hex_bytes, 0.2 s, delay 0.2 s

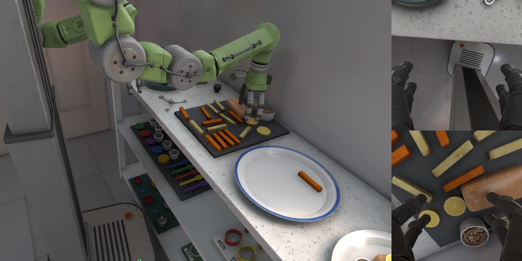R 235 499 857, 0 100 0, -6 0 100, 89, tips 19 -53 146, 18 53 147, -18 52 147, -18 -52 147. L -222 495 982, 0 100 0, 56 0 -83, 126, tips 18 74 147, 18 -74 147, -18 -74 147, -18 74 147. Base. Camera 565, 5 58 81, 100 -9 0

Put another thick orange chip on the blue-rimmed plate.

8798117C18578DA71057E8007F080080080080080080C8008007F08007FE8047FF800800800000800800800800800800800800800800800800800800800
